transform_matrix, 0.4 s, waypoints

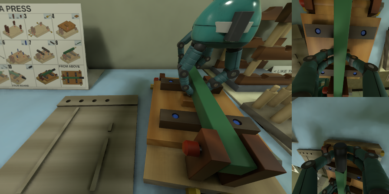R 538 -144 111, -6 37 -93, -11 -93 -36, 23, tips 0 -20 144, 12 20 145, -12 20 146. L 383 -124 113, -1 0 -100, -13 -99 0, 20, tips 0 18 144, 12 -19 146, -12 -19 146. Base. Head 0 40. Camera 193 0 242, 77 0 -64, 0 -100 0
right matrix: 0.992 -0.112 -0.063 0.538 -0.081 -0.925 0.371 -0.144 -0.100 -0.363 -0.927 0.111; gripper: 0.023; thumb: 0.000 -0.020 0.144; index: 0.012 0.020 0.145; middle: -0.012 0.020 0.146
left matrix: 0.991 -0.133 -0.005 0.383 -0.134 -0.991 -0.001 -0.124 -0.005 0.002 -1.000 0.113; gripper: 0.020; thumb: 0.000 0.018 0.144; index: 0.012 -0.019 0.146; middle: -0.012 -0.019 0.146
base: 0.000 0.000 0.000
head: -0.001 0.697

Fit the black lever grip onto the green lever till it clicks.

right matrix: 0.992 -0.111 -0.065 0.523 -0.079 -0.925 0.371 -0.142 -0.102 -0.362 -0.927 0.111; gripper: 0.008; thumb: 0.000 0.019 0.121; index: 0.012 -0.017 0.124; middle: -0.012 -0.018 0.125
left matrix: 0.991 -0.133 -0.004 0.396 -0.133 -0.991 -0.006 -0.126 -0.004 0.006 -1.000 0.114; gripper: 0.006; thumb: 0.000 -0.024 0.115; index: 0.012 0.017 0.127; middle: -0.012 0.018 0.126
head: 0.001 0.697
